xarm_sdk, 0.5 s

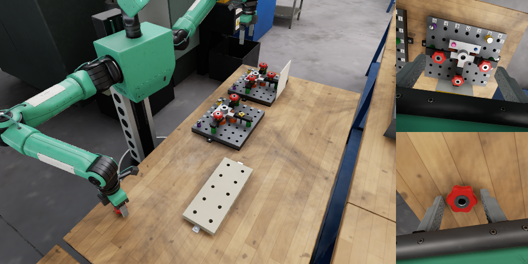R 515 -521 23, 0 1 -100, 100 -6 0, 58. L 386 452 286, 0 0 -100, -18 98 0, 110. Base. Camera 1070 -683 824, -50 54 -67, 75 66 -4
right.set_servo_cartesian([515.3, -521.3, 22.6, -179.9, -0.4, 86.6])
right.set_gripper_position(446)
left.set_servo_cartesian([386.3, 451.8, 286.0, -179.8, -0.2, -169.7])
left.set_gripper_position(850)
base.move(0.0, 0.0, 0.0)

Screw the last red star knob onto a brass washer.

right.set_servo_cartesian([515.7, -521.5, 20.7, -180.0, -0.4, 86.6])
right.set_gripper_position(137)
left.set_servo_cartesian([386.3, 451.8, 285.9, -179.7, -0.2, -169.7])
base.move(0.1, -0.2, 0.0)
